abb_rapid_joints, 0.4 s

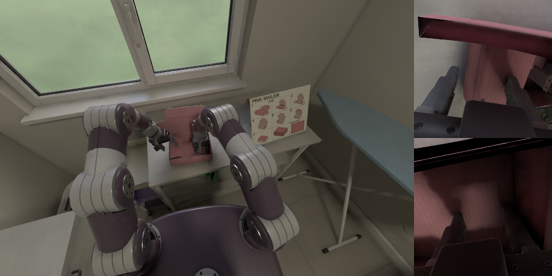R joints -18 50 20 74 0 36 17, 507 -44 15, 0 0 -100, 2 -100 0, 55. L joints 2 37 23 83 31 39 -27, 515 131 85, 6 -33 -94, -2 -94 33, 70. Torso joints 638. Base. Camera 14 -9 758, 62 -9 -78, -14 -99 0
T_ROB_R: MoveAbsJ [-17.9,49.7,20.2,73.9,0.0,36.1,16.8], vmax, fine, tool0;
T_ROB_R: g_MoveTo 55.4;
T_ROB_L: MoveAbsJ [1.9,36.8,23.0,82.6,31.4,39.1,-27.1], vmax, fine, tool0;
T_ROB_L: g_MoveTo 70.2;
Set_torso [638.5];
Set_base [0.0,0.0,0.0];

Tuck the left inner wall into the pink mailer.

T_ROB_R: MoveAbsJ [-17.9,50.9,20.5,73.3,-0.1,35.4,16.8], vmax, fine, tool0;
T_ROB_R: g_MoveTo 56.0;
T_ROB_L: MoveAbsJ [-6.6,41.8,20.2,81.4,7.8,34.6,0.5], vmax, fine, tool0;
T_ROB_L: g_MoveTo 50.3;
Set_torso [637.6];
Set_base [0.0,-0.1,0.0];
